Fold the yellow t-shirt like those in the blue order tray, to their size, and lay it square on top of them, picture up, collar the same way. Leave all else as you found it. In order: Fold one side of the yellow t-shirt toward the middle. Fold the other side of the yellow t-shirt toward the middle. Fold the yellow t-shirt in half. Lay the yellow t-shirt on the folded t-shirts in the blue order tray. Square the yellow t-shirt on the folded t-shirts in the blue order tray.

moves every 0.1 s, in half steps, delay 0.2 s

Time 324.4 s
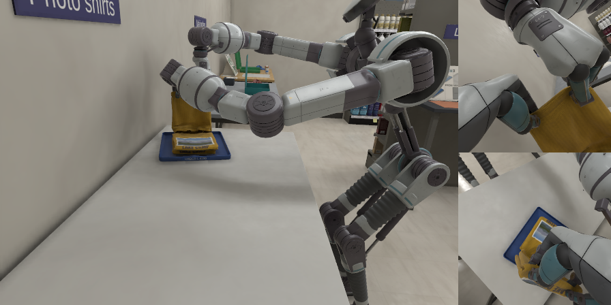C521 R472565620490582557514557419002t520540654i530562655m506563655e549507687 L442564617490582557515558420003t519457653i525434654m506434655e531559492

R505508471 L504508469
R506508468 L504508469e505504471
R507506467 L506506468
R506506465501500502500e488494484 L505506464
R507506462e484494479 L507508462
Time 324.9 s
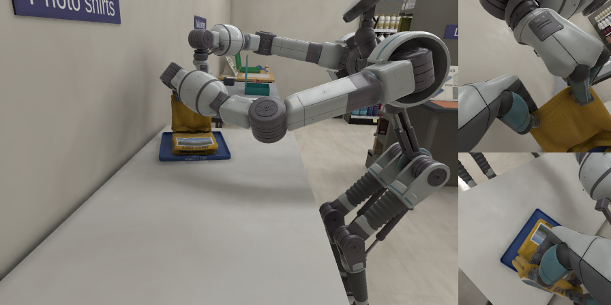C521 R473568613490582557515558420002t520540654i530562655m506563655e546508684 L443566610489581557515558420003t519457653i525434654m506434655e533561486

R507506462e484492479 L507506462503500500500
R508506464502500499500e485498481 L507508462e506514478
R508506464 L506508465e514510472
R506508465 L506508465e512508473
R507514467501500502500 L507514467e512514473
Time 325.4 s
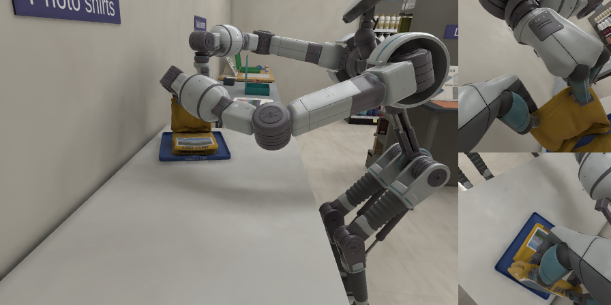C521 R475569605490581558514559420002t520540654i530562655m506563655e542507679 L444568601489581558515559420003t519457653i525434654m506434655e536565478

R506514468 L506514468503500500500e511514474
R506514468 L505514466e511512474
R506514468502500499500 L506516468
R507516470 L507516470
R505518471 L505520471
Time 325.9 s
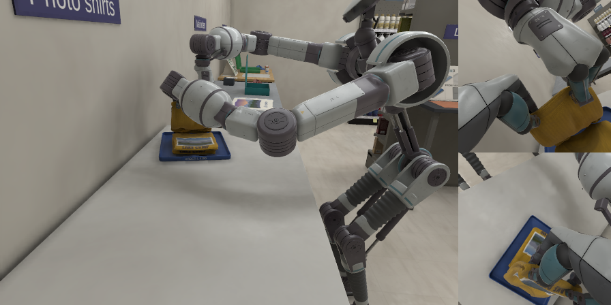C521 R476573595489580558514559421002t520540654i530562655m506563655e539508674 L446571592489580559515560421003t519457653i525434654m506434655e539568471

R505520474501500502500 L504520472502502499500
R505522474 L505520474
R506522475 L503522475503500500500
R505522476 L505524476
R505524476503500500500 L504524479
